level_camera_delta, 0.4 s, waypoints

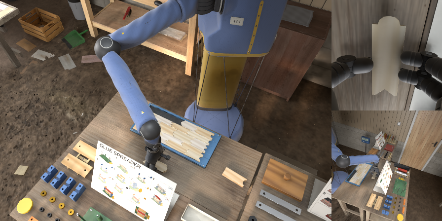R -66 1286 572, 1 100 0, -47 0 -88, 38, tips 0 -31 159, 15 29 160, -15 29 160. Base. Camera 1326, -1 81 58, 100 1 0

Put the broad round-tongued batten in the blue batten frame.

R512476541500452500485t500506497i500495498m500496498
